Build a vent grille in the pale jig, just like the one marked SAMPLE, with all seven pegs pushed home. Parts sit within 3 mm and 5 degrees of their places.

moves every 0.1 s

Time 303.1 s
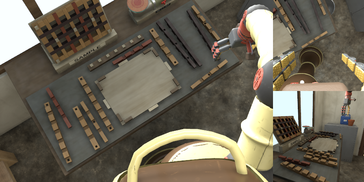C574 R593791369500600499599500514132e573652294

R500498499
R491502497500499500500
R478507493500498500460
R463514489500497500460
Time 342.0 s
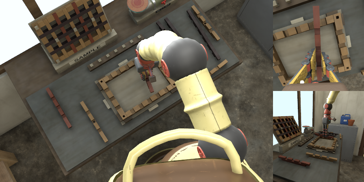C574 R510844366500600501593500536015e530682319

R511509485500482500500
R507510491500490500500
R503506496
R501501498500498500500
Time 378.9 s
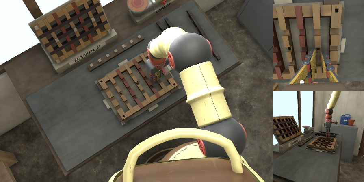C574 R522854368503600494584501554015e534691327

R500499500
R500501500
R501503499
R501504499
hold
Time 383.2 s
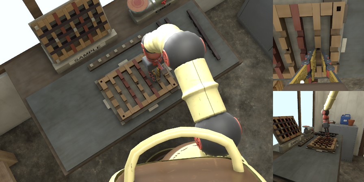C574 R522855369511598484585500553017e531696330

hold
hold
hold
hold
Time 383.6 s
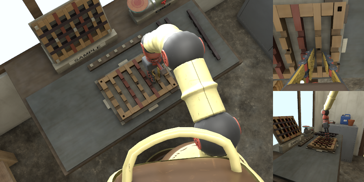C574 R522855369511598483585500553026e531696330

hold
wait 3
R502498499
R503499499
R503499499
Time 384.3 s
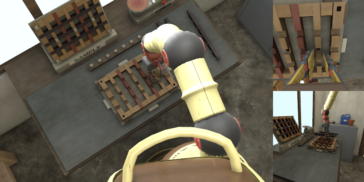C574 R522855369511598484585500553026e531696331

hold
hold
hold
R501483499
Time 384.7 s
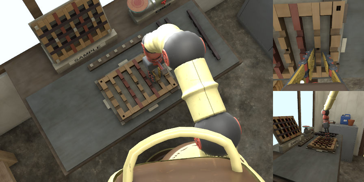C574 R522855369511598483585500553026e531696331

R503469503500500501496
R513466521502499502500
R525475538504498503500
R532485553506498504500
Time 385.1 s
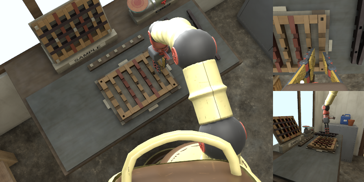C574 R529843380507599488584501555022e537689329

R535493557506498504500
R534499557506498504500
R533502554507498503500
R529507546506498503500
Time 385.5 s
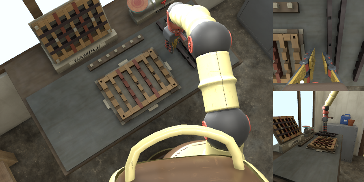C574 R543844403502600495582501557022e548694336

R523511536505498502500
R514514520504499501500
R505514507
R501509500
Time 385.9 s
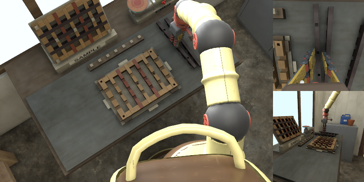C574 R548850411500600499581501558022e553702341

R499502499
hold
hold
R501504499
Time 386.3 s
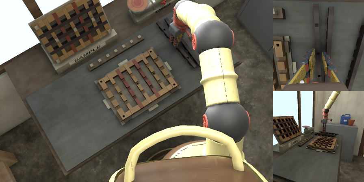C574 R547851411500600499581500558022e552702341

R501509499
R501511499
R500507499500500500479
R500503499
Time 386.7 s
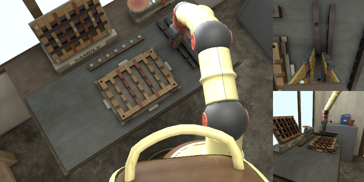C574 R547855411501600499581500558022e552705343

R501501499
hold
hold
hold
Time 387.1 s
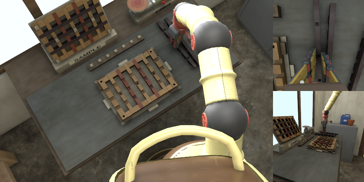C574 R547855411501600499581500558016e552706343

hold
hold
R500484499
R498470497501498500500
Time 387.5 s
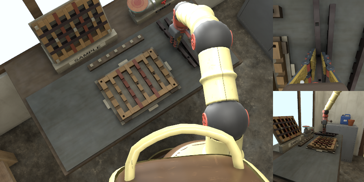C574 R547852411501600500581500558015e552705342

R489462487501489500500
R478467473499479500500
R468477464499471500500
R461488458499465500500
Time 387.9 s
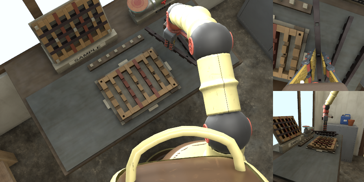C574 R537841400501600500558499581015e548691334

R459495455499462500500
R459496456499462500500
R460498455499462501500
R461499455499462501500
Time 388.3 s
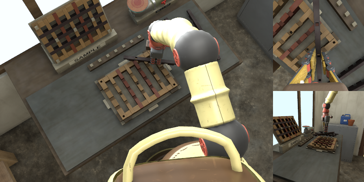C574 R519840382501600500506500600015e537685325

R462501456500462501500
R463503457500464500500
R467505462499469500500
R473506469499474501500
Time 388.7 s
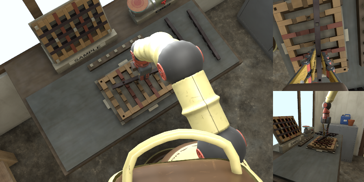C574 R504842365502600500458500591015e527682318

R483509479499483501500
R492509489500491501500
R498505496500496501500
hold
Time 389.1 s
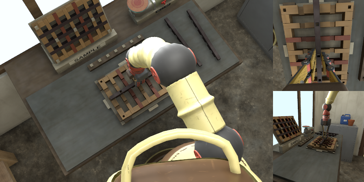C574 R500846361501600500447500585015e523684317

R501498499
hold
hold
R500501499
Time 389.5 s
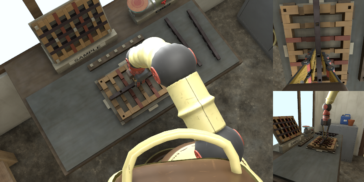C574 R500846361500600500447500585015e523684317

R500503499
R500504500
R501503500
R501501499
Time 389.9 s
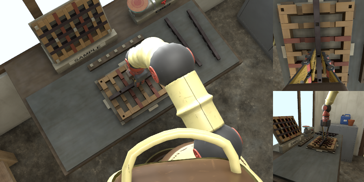C574 R500848361501600500447500585015e522686317

R500500498
R501500497
R502502497
R503504499
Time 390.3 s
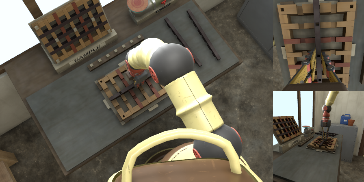C574 R500849361500600500447500585015e522686318

R502506501
R501504501
R499500499
R500498498
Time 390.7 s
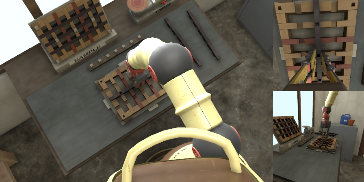C574 R500851361501600500447500585015e522688319

R501498498
R502499499500500500500
R502499500
hold
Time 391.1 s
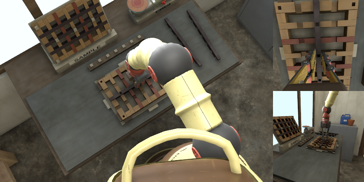C574 R500851361501600500447500585015e522688319

hold
hold
R501499499500500500514
R501499499500500500510
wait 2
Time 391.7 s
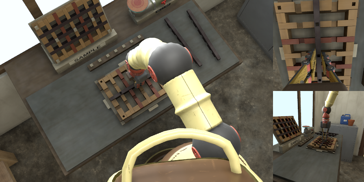C574 R500852361501600500447501585015e521688319

R501498499
hold
hold
hold
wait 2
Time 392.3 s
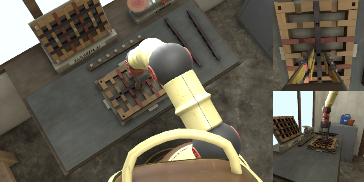C574 R500851361501600500447500585025e521688319

R510489505500506500500
R520481513500514500503
R536480524500526500500
R550487532500535500500
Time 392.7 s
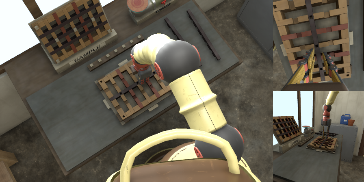C574 R508846366501600500465500594026e528685320

R558492538500540500500
R559495539500541500500
R558497538500542500500
R558498539501542499500
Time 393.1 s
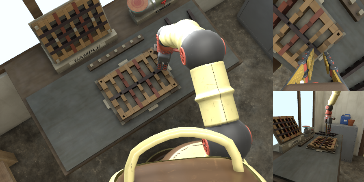C574 R532844383499600499523501597028e543686327

R558501538501542499500
R557503537500541499500
R551505533500536499500
R543507528501530499500
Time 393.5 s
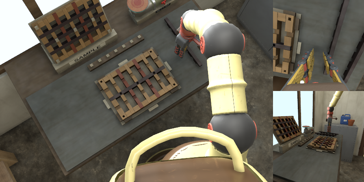C574 R552845396499600499568501573028e557693335

R528510518501520499500
R515511509501511499500
R504507502501504499500
R500501500
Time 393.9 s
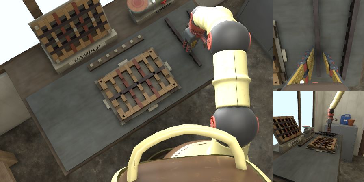C574 R563850403500600499585501553028e561698338

hold
hold
hold
hold
hold
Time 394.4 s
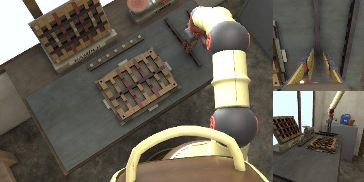C574 R563850404500600500585500553028e561698338

hold
hold
R493499509
R487499519
R484499524
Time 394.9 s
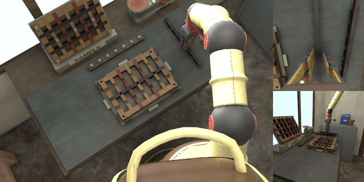C574 R559850409500600499585500553028e560700340

R486501521
R491504514
R496506506
R499507501
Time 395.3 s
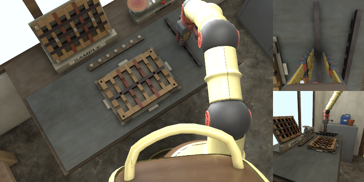C574 R556853414501600499585500553028e557705343

R500506499501500501472
R501505499
R501502499500500500500
R500500499
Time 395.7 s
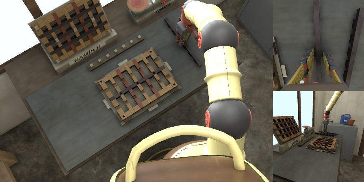C574 R556855414500600499585500553027e557707344

hold
hold
R501498499
hold
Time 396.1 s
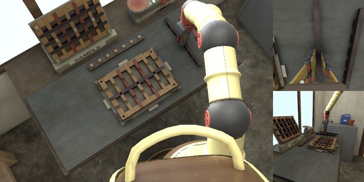C574 R556856414500600499585500553016e557707344

hold
hold
R500483499
R498468497500502500500
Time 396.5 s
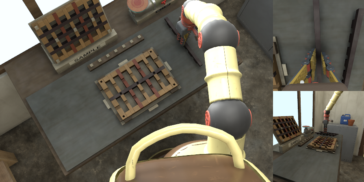C574 R556852415500600500585500553015e557706343

R485462489500511500500
R470469477500522500500
R456479468500531500500
R448487464499537500500
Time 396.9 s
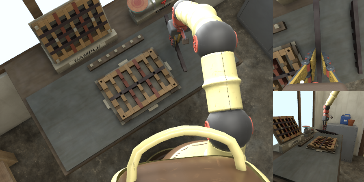C574 R542841405500600501598499521015e551693336

R446494462499539501500
R446497462499539501500
R447498462499539501500
R448500461499539501500
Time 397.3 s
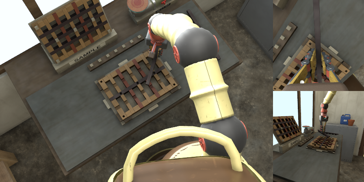C574 R519840389501600500593499464015e538687328

R448501462500539501500
R450503463500538501500
R456505467500533501500
R464507473499527501500
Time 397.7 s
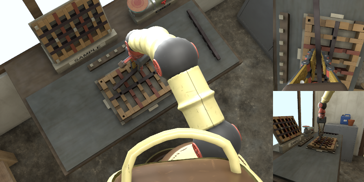C574 R499842375501600500564500423015e525686322

R477508483499518501500
R488509491500510501500
R497506496500504501500
hold
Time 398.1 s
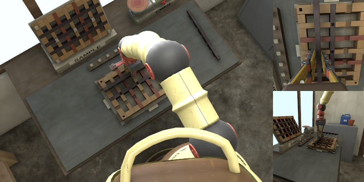C574 R493846372501600500553499415015e520688321

hold
hold
hold
hold
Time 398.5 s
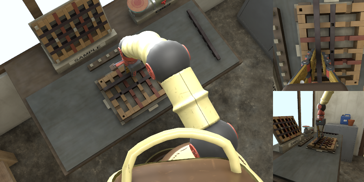C574 R493846372500600500553500415015e520688321

R501501499
R501503499
R502504499
R502502500
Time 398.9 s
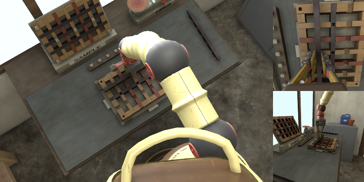C574 R494848372500600500553499415015e520690321

R501501499
R499500498
R500501498
R502502498
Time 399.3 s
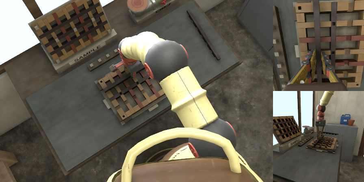C574 R493849372501600500553500415015e519690322

R503504499
R502505500
R501503500
R500500499
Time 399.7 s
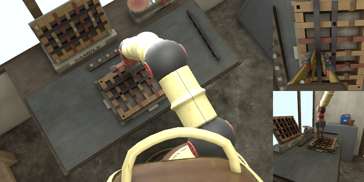C574 R494851372500600500553499415015e519692323

hold
R501499499
hold
R502499499
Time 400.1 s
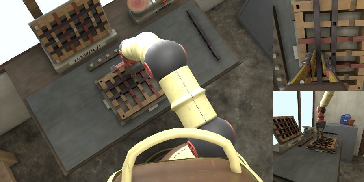C574 R494852372500600500553500415015e519692323

hold
R501498499
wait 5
R502498500
hold
hold
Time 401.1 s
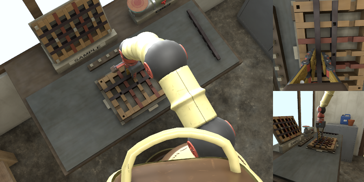C574 R494852372500600500553499415015e519693323

hold
hold
R501498499500500500514
R501498499500500500510
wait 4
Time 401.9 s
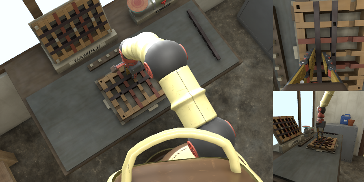C574 R494851372500600500553499415025e519692323

hold
hold
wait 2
R510490503500496501500
R522482508500491501503
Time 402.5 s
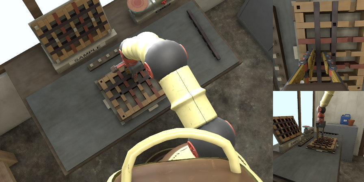C574 R495851372500600500555499416026e520692323

R540481516501483500500
R554487521500476500500
R562491526500473500500
R563494527500472499500
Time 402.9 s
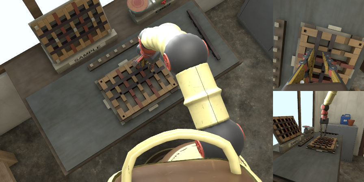C574 R515845381499600500578501437027e534687326

R563496526500472499500
R563497526500471499500
R563498526501471499500
R563499526501472499500
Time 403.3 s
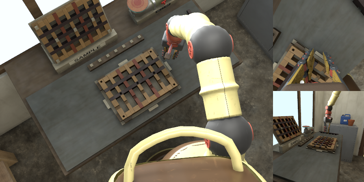C574 R541844392499600499597501474028e549689331

R564500526501472499500
R564501526500471499500
R563502526500471499500
R561503526501473499500
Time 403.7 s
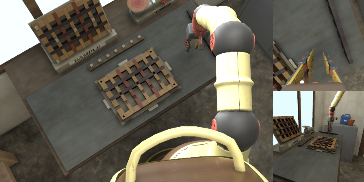C574 R567845403499600499599501515028e564694337

R554505522501476499500
R544507518501480499500
R528509511501486498500
R514509506501493498500
